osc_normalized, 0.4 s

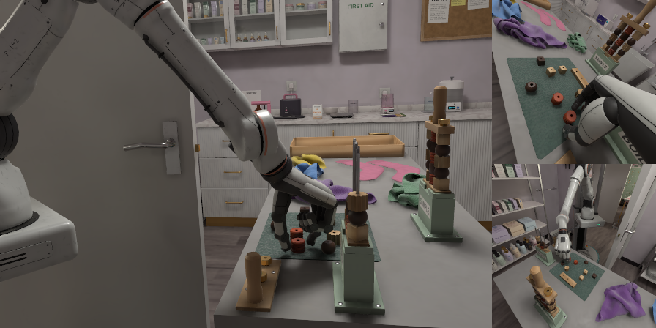R 584 -323 829, 2 13 -99, 96 -27 -1, 24, tips 22 35 176, 22 99 178, 9 62 105, -14 57 94, -30 55 85. Base. Camera -71 -904 1187, 65 74 -20, 74 -67 -5

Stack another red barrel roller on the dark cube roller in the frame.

[-0.003, -0.001, -0.006, 0.000, 0.000, 0.000, 0.66, -0.001, 0.006, 0.000, 0.001, -0.009, 0.001, 0.000, 0.000, 0.000, 0.000, 0.000, 0.000, 0.000, 0.000, 0.000, 0.000, 0.000, 0.000]
